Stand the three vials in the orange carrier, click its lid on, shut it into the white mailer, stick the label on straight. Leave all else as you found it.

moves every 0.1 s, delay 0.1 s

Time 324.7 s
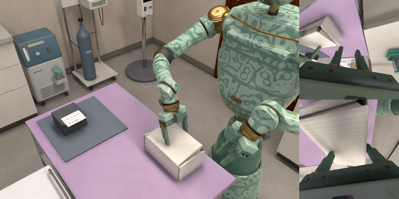C538 R529705444521593468579503561092e517659534 L559682402449586498504500400036e656643386

R502512503
R500503504
R497489507503500497500
R493473510503501498481 L500499500
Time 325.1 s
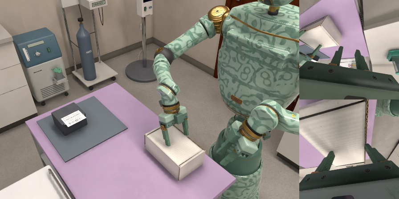C538 R529705446521593469579502561091e516659535 L559682402450587498504500400036e656643386

R489458513502503499500
R487456514502505500471
R486462512502506501500
R490474509502505501500
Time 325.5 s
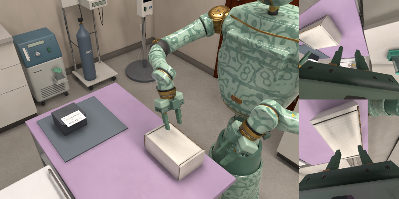C538 R524690451520593470582501557050e512651538 L559682402450586498504500400036e656643386

R495488505
hold
R500499500
hold
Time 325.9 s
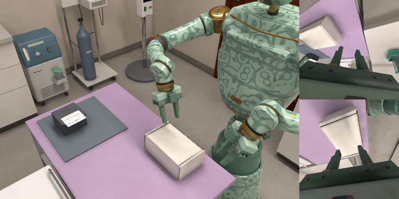C538 R522685452518594471584500554050e510646539 L559682402450587498504500400036e656643386

hold
hold
B502496498
B505488494
B509479489
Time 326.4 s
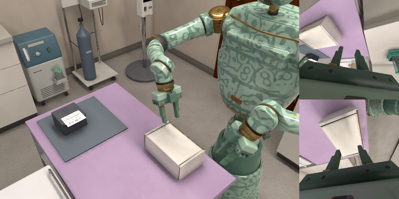C538 R521685453518594471584500554050e508646541 L558682402450586498504500400036e653643387

B513470485
B516461481
B519454477
B521448474
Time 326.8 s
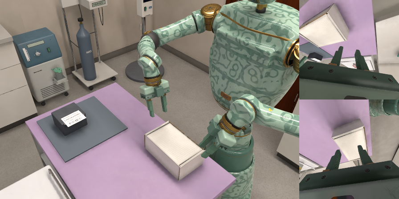C538 R504685466516594470587500549050e494646557 L538682414450586501499501400036e631643395

B523444472
B524442470
B524440470
B524440470
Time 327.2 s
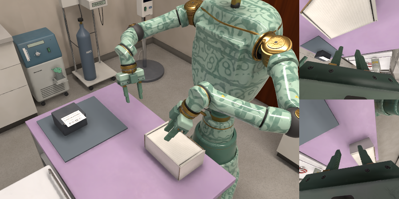C538 R478685491514594469591500542050e475646582 L507682436450587505490500400036e597643409

B524442471
B522446473
B520450476
B518456478
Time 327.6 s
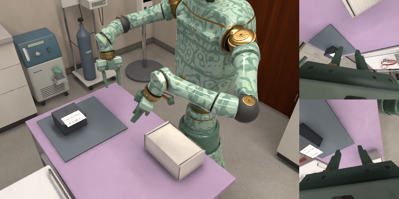C538 R453685517511594468594500534050e460646608 L478682460451587509482500402036e567643425

B515465482
B512473486
B508482491
B504492496
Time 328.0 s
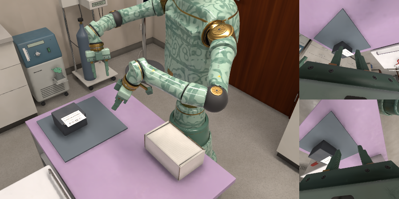C538 R440685534510594467596500529050e452646622 L462682476451587512477500403036e551643434

hold
hold
hold
hold
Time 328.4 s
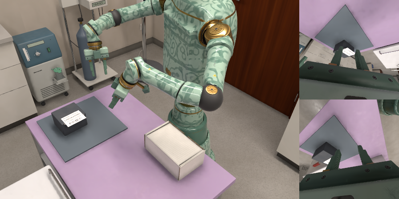C538 R440685535510594467596500529050e452646622 L461682476451586512477500403036e550643435

R495501496498507498496 L494502502507498499500
R491501489497515496490 L490506501514495499497
R488502485496520495500 L486508501519493498500
R486503485495523495495 L484509502522492498500
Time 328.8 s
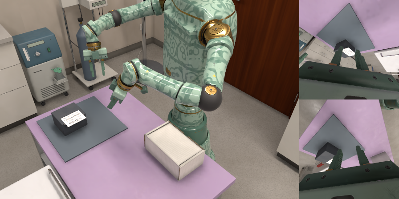C538 R437685532508593463599497515040e452647620 L458684477452585521482514403033e549645436

R485503485494524495500 L482508503523492499500
R485503484494525495495 L483508502524492499500
R485503484494525495500 L483508501524492498500
R485504484494524495495 L482508501523492498497
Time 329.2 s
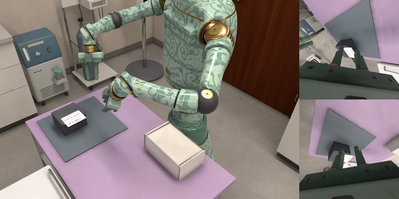C538 R431687526502590456598490484030e453649618 L451687478452578541493543410033e548649438

R484503485494524495500 L482508502523491498500
R484503485494524495494 L482507501523491498500
R485503485494524495500 L482507501523492499500
R485503485495524495495 L482507501523492499500
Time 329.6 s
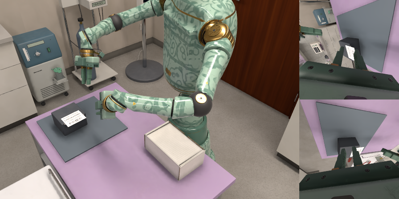C538 R423689518491586449583478448019e454651613 L442691479449560562507575434030e542658443

R484503485495525495500 L482507500523492498500
R484503486494525495495 L482506500522492498497
R484503486494525495500 L484506500520492498497
R485503486494524495500 L487505500516493499500
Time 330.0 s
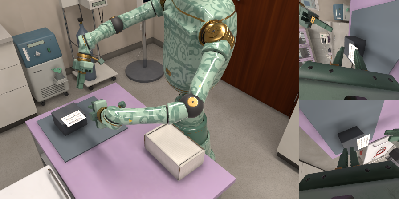C538 R416690512479583448557468424009e455652606 L434694479443539572517592464027e536664451

R485503486494524495500 L493503500510496499500
R485503487495524495491
R486502488495522496500
R489501490496518497500
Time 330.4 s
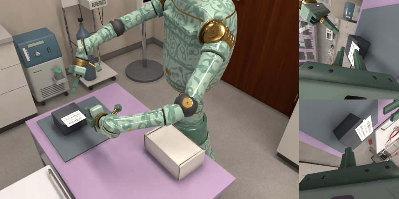C538 R409692506468581452524458413000e457651598 L432695479440531574520595476027e534666453

R494500495498510498500
R498500498499504500500
hold
hold
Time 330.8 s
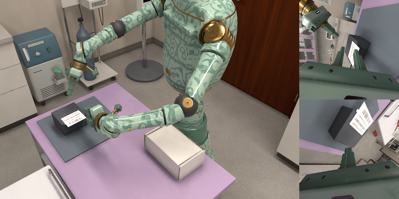C538 R407692504463581454512455411000e458651595 L432695479440531574520595476027e534666453

hold
R500499501
hold
R500498502
hold
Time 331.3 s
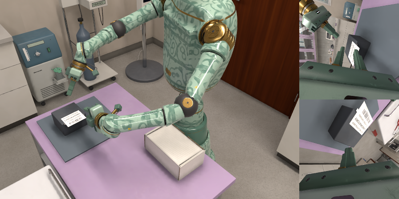C538 R407692504463581454512455412000e458651595 L432695479440531574520595476027e534666453

hold
hold
R500510494 L497511499500499500500
R500520487 L492523499500498500500
R500526484 L487527504500498500500
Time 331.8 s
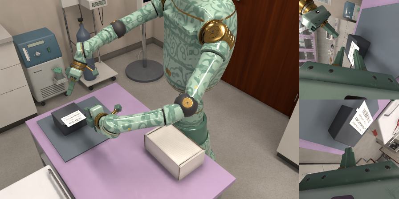C538 R406695503463581454512455411000e460652592 L431698479439531573520595476027e532667456

R500525486 L483523509
R501521492 L482516514499499500500
R501515498 L484508516
R501507501500500500500 L491502510
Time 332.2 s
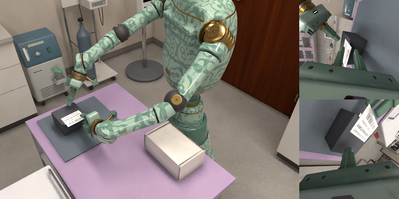C538 R406704498463581454512455411000e463653585 L424706482438531573520595477027e524668463

R501502500
L500501500
L501500500500500500473
hold
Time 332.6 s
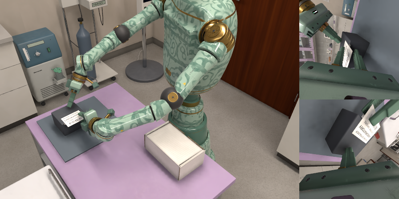C538 R406705498463581454512455412000e463654585 L422707485438531572520595476027e522668466

L500500500
hold
hold
hold
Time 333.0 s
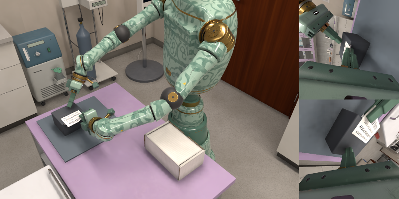C538 R406705498463581454512455412000e463654585 L422706485438530572519595477000e522667466

L500497499
L501490498
L501480498
R501500500 L501469498
R502491499 L503460496
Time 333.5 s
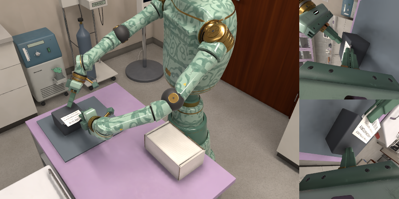C538 R406705498463581454511455411000e463653586 L422704486439533572522594476000e524667462

R503479499 L504455495
R502462500 L503458495501499503500
R501454501e490481506 L502473501
R499458501e491480504 L500485501
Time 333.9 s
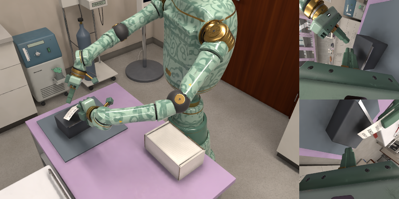C538 R407696497463581454512455411000e461651587 L423690483438532572521595476000e528664457

R500468500 L500495500
R501482500
hold
hold
